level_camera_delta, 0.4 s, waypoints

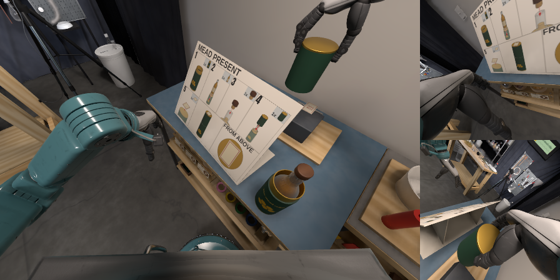R 254 170 380, 1 100 1, -82 0 57, 69, tips 15 7 125, 21 90 126, 4 91 125. L -166 374 267, 0 100 0, 2 0 -100, 96, tips 15 12 123, 21 -106 124, 4 -106 125. Base. Camera 498, 0 81 58, 100 0 0

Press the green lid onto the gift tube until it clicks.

R471443369499443500485t502528497i499481500m500493499 L500500500 B500500500
